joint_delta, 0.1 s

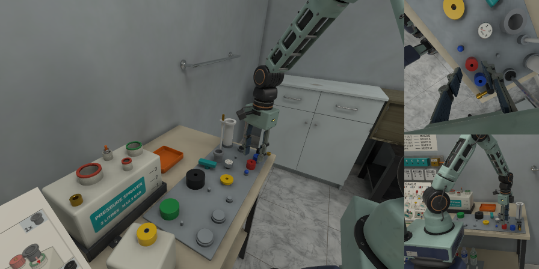R joints 52 32 11 113 -10 36 -104, 360 -308 834, 1 -1 -100, 94 -35 1, 50. Torso joints 313. Base. Camera 224 315 1232, 44 -76 -47, -86 -51 3

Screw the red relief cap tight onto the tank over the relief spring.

R496504498500498496504500 B500500500
